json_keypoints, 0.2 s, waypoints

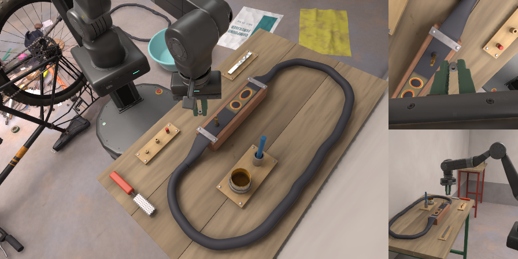R 660 75 944, -1 -1 -100, -60 -80 1, 12. Camera 995 -108 1462, -48 23 -84, 57 82 -11
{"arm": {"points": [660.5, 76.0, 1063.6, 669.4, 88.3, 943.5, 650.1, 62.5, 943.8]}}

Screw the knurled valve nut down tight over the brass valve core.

{"arm": {"points": [668.5, 100.9, 1063.2, 671.0, 110.3, 943.2, 666.6, 90.8, 943.3]}}
